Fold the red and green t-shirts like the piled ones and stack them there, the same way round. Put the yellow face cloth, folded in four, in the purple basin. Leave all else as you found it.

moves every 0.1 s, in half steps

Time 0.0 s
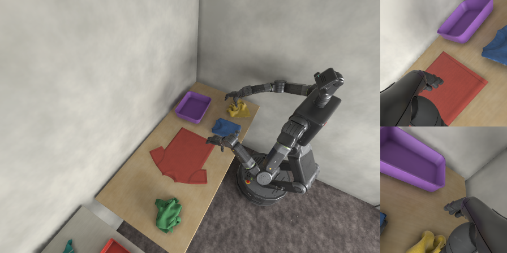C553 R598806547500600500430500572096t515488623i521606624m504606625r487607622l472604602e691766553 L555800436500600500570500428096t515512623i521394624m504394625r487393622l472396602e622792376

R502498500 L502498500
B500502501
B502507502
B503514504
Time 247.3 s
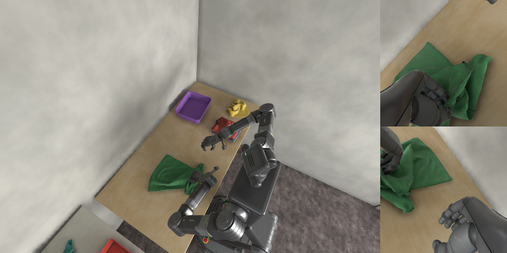C553 R543817438499600500400499501031t515524624i521569625m504569625r487570622l472572609e637744464 L520835387500600500574500433004t516464625i521444626m504446626r487447622l472445609e492789306

Lt499495500i500506500m500505500r500505500l500505500
Lt499494500i500507499m500506500r500505500l501504500
Lt500492499i500508498m500506499
Lt500490497m500504498
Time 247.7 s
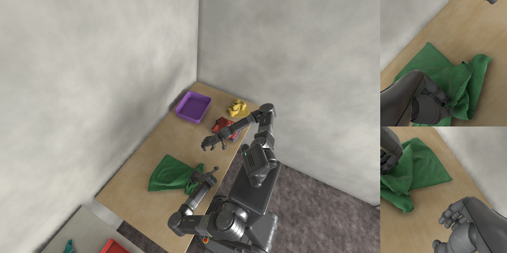C553 R543817438499600500400499501031t515524624i521569625m504569625r487570622l472572609e637744464 L520835387500600500574500433000t515464626i521448626m504449627r487452622l473451609e492789306

Lt502476491i499513495m501508495
Lt503465484i498519491m501511493
Lt504462481i497521490m501513493
hold
Lm503512494
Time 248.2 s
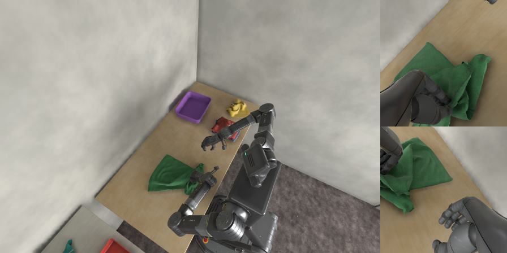C553 R543817438499600500400499501031t515524624i521569625m504569625r487570622l472572609e637744464 L520835387500600500574500433000t515462626i521448626m503449627r487453622l473451609e492789306

hold
hold
Lm501513493
hold
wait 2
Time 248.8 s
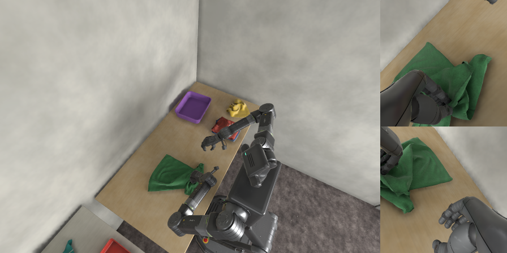C553 R543817438499600500400499501031t515524624i521569625m504569625r487570622l472572609e637744464 L520835387500600500574500433000t516462626i522448626m506449627r487453622l473451609e492789306

hold
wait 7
L498480496
L496462490
L490456482e482480494
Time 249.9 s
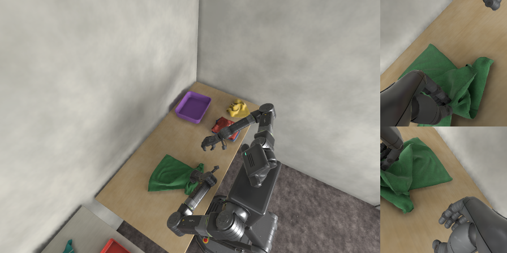C553 R543817438499600500400499501031t515524624i521569625m504569625r487570622l472572609e637744464 L520830386500600500574500433000t516462626i522448626m506449627r487453622l473451609e491788306

L488460476
L484466470
L484472466
L480478462
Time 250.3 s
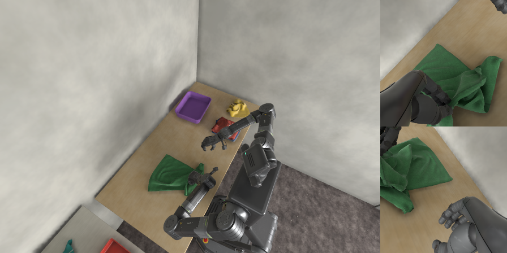C553 R543817438499600500400499501031t515524624i521569625m504569625r487570622l472572609e637744464 L517823380500600500574500433000t516462626i522448626m506449627r487453622l473451609e487784301

L480482458
L480486458
L480490458e484480456
L478492458
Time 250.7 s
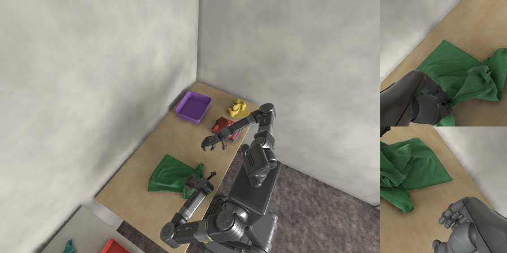C553 R543817438499600500400499501031t515524624i521569625m504569625r487570622l472572609e637744464 L512821371500600500574500433000t516462626i522448626m506449627r487453622l473451609e484781292

L478494458
L478496458500502500500
L478498456
L478502456500502500500
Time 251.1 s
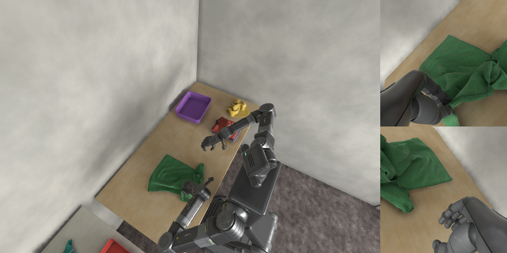C553 R543817438499600500400499501031t515524624i521569625m504569625r487570622l472572609e637744464 L508820362500600500573500432000t516462626i522448626m506449627r487453622l473451609e482777280

L478504456500504500500
L478506458
L478508458500502498500e502470444
L480512458500504498500e504468444
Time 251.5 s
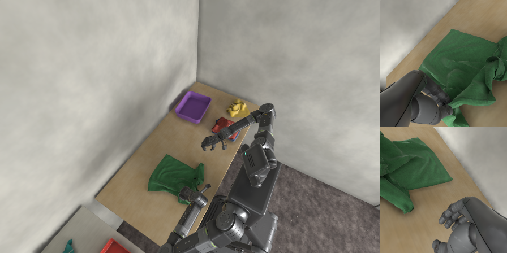C553 R543818438499600500400499501031t515524624i521569625m504569625r487570622l472572609e637744464 L503822353500600500572500430000t516462626i522448626m506449627r487453622l473451609e482771267

L478512458500504500500e508470444
L480514460500504500500e512472446
L480514462
L488510476
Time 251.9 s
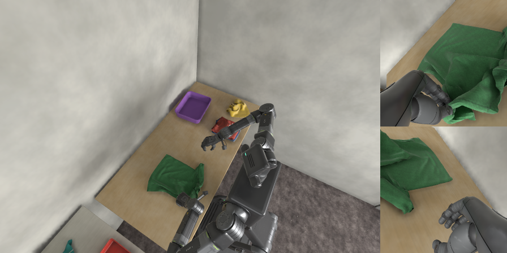C553 R543817438499600500400499501031t515524624i521569625m504569625r487570622l472572609e637744464 L499825345500600500570500429000t516462626i522448626m506449627r487453622l473451609e484765256

hold
hold
hold
L498498500
hold
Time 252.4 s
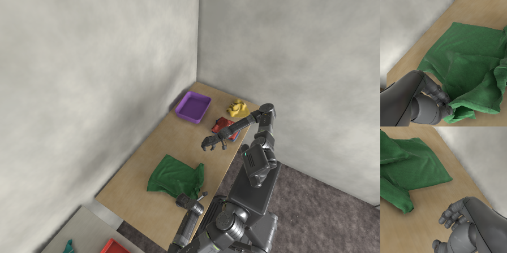C553 R543817438499600500400499501031t515524624i521569625m504569625r487570622l472572609e637744464 L499825345500600500570500429000t516462626i522448626m506449627r487453622l473451609e485765254

hold
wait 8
R488498478500504498500t500499500i500501500m500501500r500501500l500501500 L498500498500504500500
R478498454500506494500t500497500i500503500m500503500r500503500l500503500 L496498496500508500500
R472500442500506492500 L496498494500508500500
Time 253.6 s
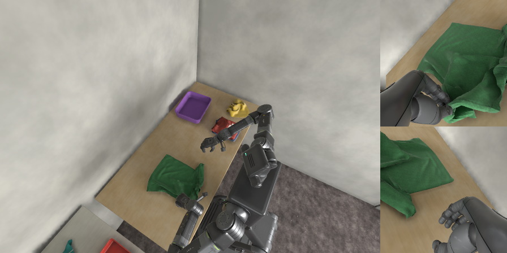C553 R541817433501600500400501503032t515523624i521570625m504570625r487571622l472573609e633748465 L499825344500600500568500427000t516462626i522448626m506449627r487453622l473451609e485764253

R472500446500506494500 L496498494500508500500
R472498446500506494500 L496498494500508500500
R472498446500506494500 L496498496500508500500
R474498444500506494500e434544496 L496500496500510500500
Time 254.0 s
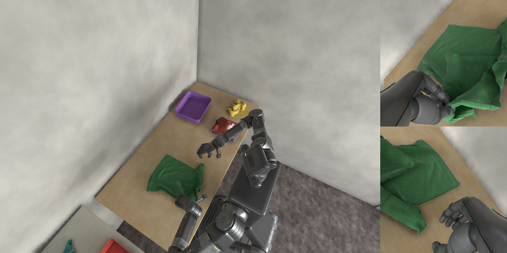C553 R535817422506600500400506508036t515521624i521572625m504572625r487573622l472575609e621759465 L498825343500600500563500423000t516462626i522448626m506449627r487453622l473451609e485761251

R474500446500504494500 L496500494500508500500
R474502446500504492500 L496498494500508500500
R474504446498504492500 L498498496502508500500
R474508446498502494500 L498498496500506500500
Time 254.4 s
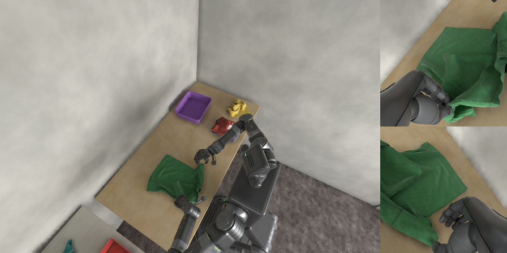C553 R529818410511599499401511511036t515521624i521572625m504572625r487573622l472575609e606768462 L497825342500600500558500419000t516462626i522448626m506449627r487453622l473451609e486759249

R474512448500502494500 L498498494500506500500
R476514448500502494500 L496498496500508500500
R476514448500502496500 L496500496500508500500
R476516450500502494500 L498500496500508500500
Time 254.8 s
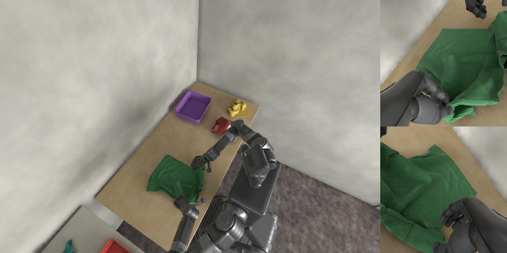C553 R524821399515599498402515513036t515521624i521572625m504572625r487573622l472575609e593777456 L496825341500600500554500416000t516462626i522448626m506449627r487453622l473451609e486757247

R476520454500502492500 L498498496500508500500
R482532464498504494500 L498498498500508500500
R490542480498504496500 L500500498500506500500
R498528492e494506492
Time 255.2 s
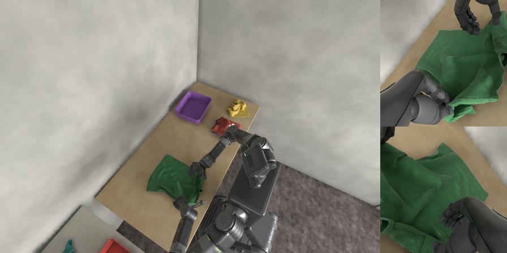C553 R520828391520598497403520515036t515521624i521572625m504572625r487573622l472575609e585783449 L496825340500600500549500413000t516462626i522448626m506449627r487453622l473451609e487756246

Re496498500
R502500502500500500500
R502500502
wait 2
R500498504 L500498502
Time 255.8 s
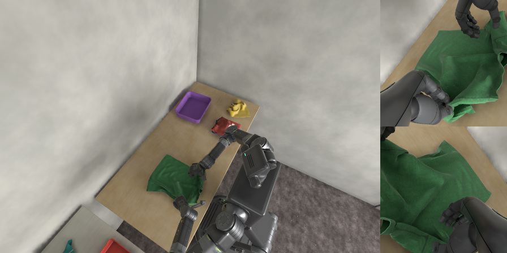C553 R520829391521598497403521515036t515521624i521572625m504572625r487573622l472575609e585783449 L496825340500600500549500413000t516462626i522448626m506449627r487453622l473451609e487755245

L500498504
hold
L502498502
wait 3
R502500500
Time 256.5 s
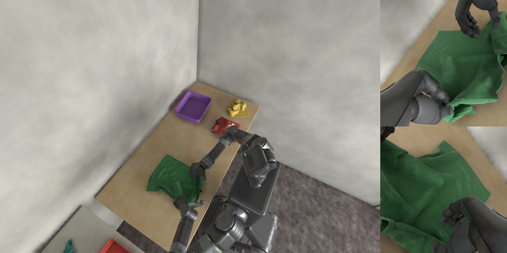C553 R520829391521598497403521515036t515521624i521572625m504572625r487573622l472575609e585783449 L496825341500600500549500413000t516462626i522448626m506449627r487453622l473451609e487756246

R504500496500500502500
R506502492
R508502490500500502500
R508502490500500504500
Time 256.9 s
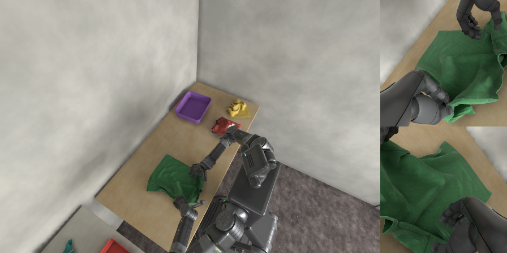C553 R521830389519598497403520515036t515521624i521572625m504572625r487573622l472575609e585783449 L496825341500600500549500413000t516462626i522448626m506449627r487453622l473451609e487756246

R506504490
R506504492500500502500
R506504492500500504500
R506506492
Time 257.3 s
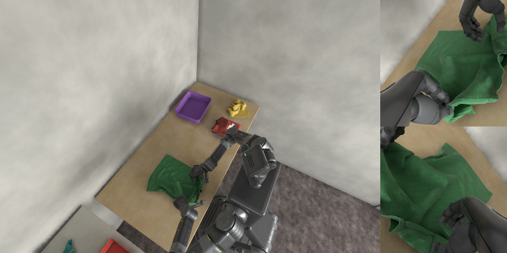C553 R522831387517599497403517515036t515521624i521572625m504572625r487573622l472575609e586785448 L496825341500600500549500413000t516462626i522448626m506449627r487453622l473451609e487756246

R504508496502500504500
R504508496502498504500
R504508496500498504500
R504510498
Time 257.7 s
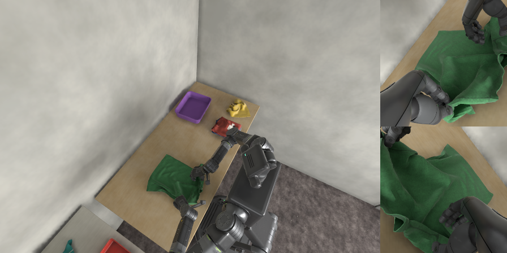C553 R522833386514599498402514514036t515521624i521572625m504572625r487573622l472575609e587786447 L496825341500600500549500413000t516462626i522448626m506449627r487453622l473451609e487756246

R502512502
R502512502
R502510502
R502510502
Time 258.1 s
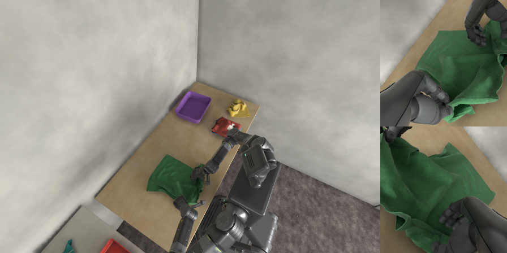C553 R523835386514599498402514514036t515521624i521572625m504572625r487573622l472575609e589787447 L496825341500600500549500413000t516462626i522448626m506449627r487453622l473451609e487756246

R500510502
R500510502
hold
hold
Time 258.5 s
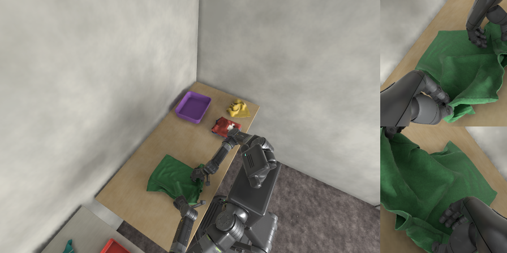C553 R523837386514599498402514514036t515521624i521572625m504572625r487573622l472575609e589787446 L496825341500600500549500413000t516462626i522448626m506449627r487453622l473451609e487756246

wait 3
Rt500505500i500496500m500496500r500495500l500496500
Rt500506500i500495500m500495500r500494500l500495500
Ri500495500m500495500l500495500
Rt500505500i500494500m500495500r500494500l500495500
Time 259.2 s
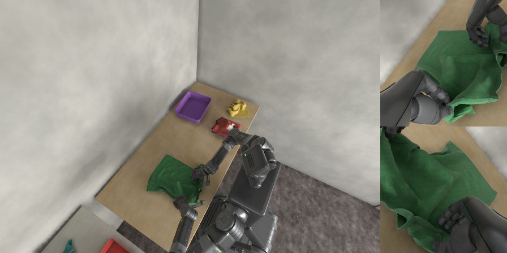C553 R523837386514599498402514514027t515526624i521568626m504568625r487568622l472570609e589787446 L496825341500600500549500413000t516462626i522448626m506449627r487453622l473451609e487756246

Rt500504500i500494500m500495500r500494500l500495500
Rt500504500i500494500m500495500r500494500l500494500
Rt500504500i500494500m500495500r500494500l501494500
Rt500504500i500494500m500495500r500494500l501494500
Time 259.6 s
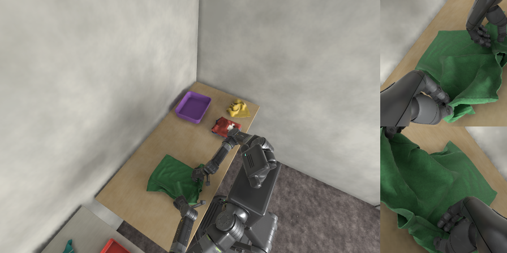C553 R523837386514599498402514514016t515531624i521561626m504562625r487561622l472564609e589787446 L496825341500600500549500413000t516462626i522448626m506449627r487453622l473451609e487756246

Rt500505500i500494500m500495500r500494500l500494500
Rt500505500i500494500m500495500r500494500l500495500
Rt500505500i500494500m500495500r500494499l500495500
Rt500505500i500493500m500495500r500494499l500494500
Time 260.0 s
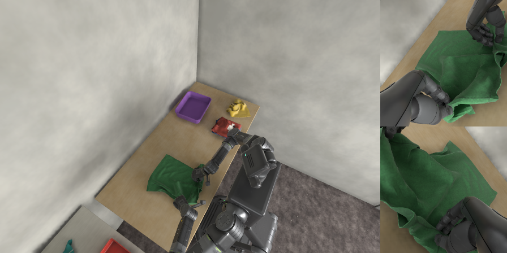C553 R523837386514599498402514514004t515536625i521554626m504556626r487554622l472557609e589787446 L496825341500600500549500413000t516462626i522448626m506449627r487453622l473451609e487756246

Rt500505500i500493499m500495500r500494500l500494500
Rt500505500i500494498m500495500r500495500l500494500
Rt500507499m500494499
Rt500508499
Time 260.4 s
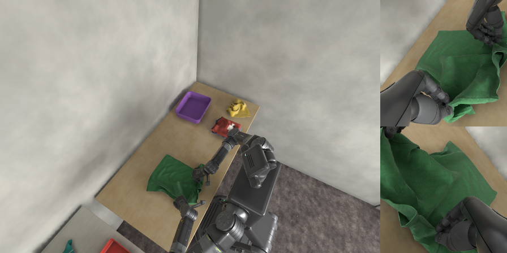C553 R523837386514599498402514514000t515538626i522551626m504551626r487547622l472550610e589787446 L496825341500600500549500413000t516462626i522448626m506449627r487453622l473451609e487756246

Rt501513495i499493497m500497498
Rt503525489i498486494m501494496
Rt505536482i497480491m501491494
hold
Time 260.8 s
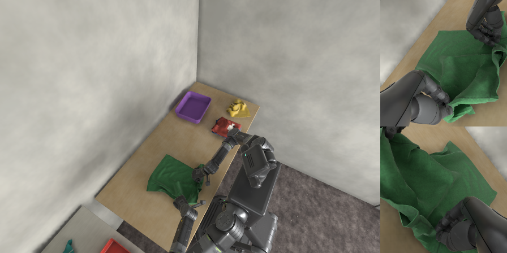C553 R523837386514599498402514514000t515541624i523549625m504551625r487547621l472549609e589787446 L496825341500600500549500413000t516462626i522448626m506449627r487453622l473451609e487756246

hold
hold
Rm501490495
hold
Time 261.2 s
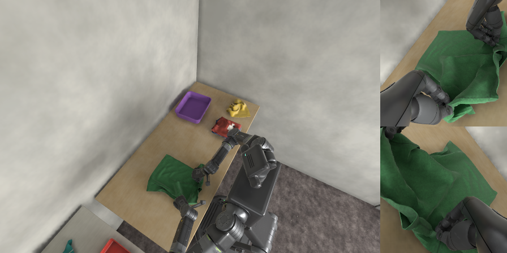C553 R523837386514599498402514514000t514542624i522549625m504551625r487547621l472549609e589787446 L496825341500600500549500413000t516462626i522448626m506449627r487453622l473451609e487756246

hold
hold
hold
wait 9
R502480504500502504500 L498490502
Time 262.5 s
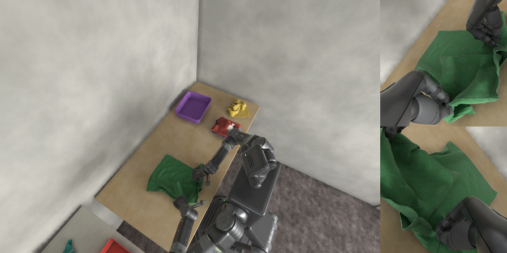C553 R523837386514599498402514514000t514542624i522549625m504551625r487547621l472549609e589787446 L496825341500600500549500413000t516462626i522448626m506449627r487453622l473451609e487756246

R504462506502502508500 L494482504
R502454510502500510500 L490478508
R500456510500500510500 L488476508
R498454512500500510500e500482516 L486474510
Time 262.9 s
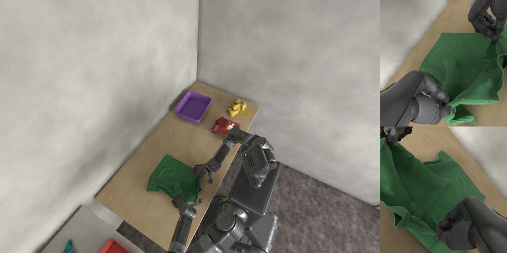C553 R523828388507600499401507515000t514542624i522549625m504551625r487547621l472549609e591786449 L494820342500600500549500413000t516462626i522448626m506449627r487453622l473451609e486754246

R498456512502500508500e498480516 L486474510
R496456514502500510500e500482514 L486474512502500502500
R492458514500498512500 L484474512506498504500
R490460518500496510500 L482474512508498504500
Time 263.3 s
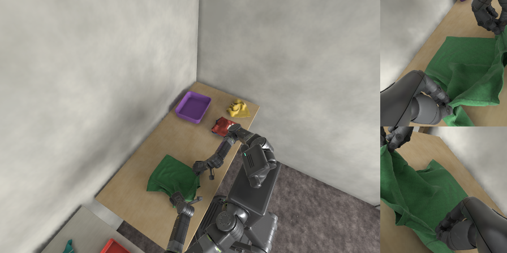C553 R521818391499600500401499514000t514542624i522549625m504551625r487547621l472549609e591782452 L490815344498600503550504413000t516462626i522448626m506449627r487453622l473451609e485752246

R486462520502496510500 L482474512508498504500
R480466522502498510500 L482474514506498504500
R480468522500498508500 L482476514506498504500
R478468522500498508500 L482476514506498504500
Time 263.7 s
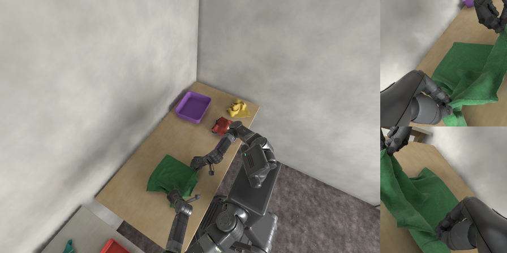C553 R517811395492600501401492512000t514542624i522549625m504551625r487547621l472549609e592778455 L486810347495600508551509414000t516462626i522448626m506449627r487453622l473451609e485750246

R478468522502498510500 L482476514506498504500
R476470524502498510500 L480474516506498504500
R478472522500498508500 L482476514e492488506
R486482514 L490486508502500502500
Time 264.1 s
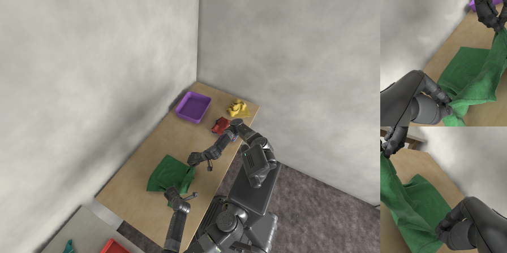C553 R512805400486599501402486510000t514542624i522549625m504551625r487547621l472549609e592774458 L482805350493599511552513415000t516462626i522448626m506449627r487453622l473451609e484749247

hold
hold
hold
hold
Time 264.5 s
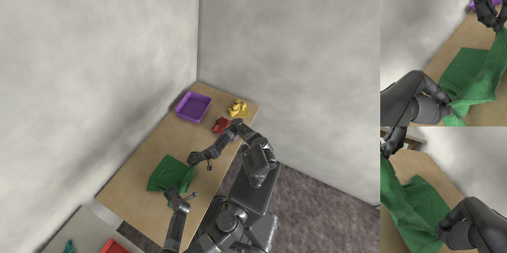C553 R511805400486599501402486510000t514542624i522549625m504551625r487547621l472549609e592773458 L482805350493599512551514415000t516462626i522448626m506449627r487453622l473451609e484748247

L500498502
R502500500
hold
hold
